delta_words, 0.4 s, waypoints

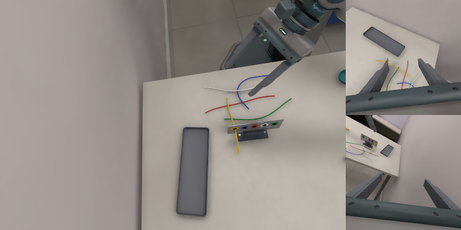R -170 431 863, -17 40 -90, -93 -37 1, 128. L 90 516 366, -60 78 -17, -52 -23 82, 89. Camera 728, -16 87 46, 98 18 0

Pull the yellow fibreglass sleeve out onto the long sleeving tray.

R right 0 tipaway 0 L left 24 down 55 away 10 tipnear 1 ccw 26 tipright 9 close 13
